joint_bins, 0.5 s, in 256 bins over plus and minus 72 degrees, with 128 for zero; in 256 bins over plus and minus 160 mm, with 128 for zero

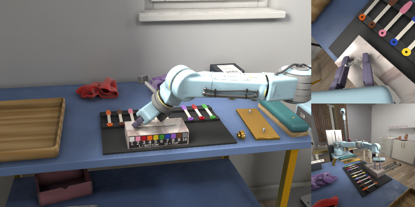R joints -36 86 -90 45 -97 -65 53, 840 125 73, 55 -40 -74, -60 -80 -2, 29. Torso joints 439. Camera 960 1059 547, -16 -90 -41, -99 17 1

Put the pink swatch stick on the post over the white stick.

119 117 133 150 138 140 84 101 128
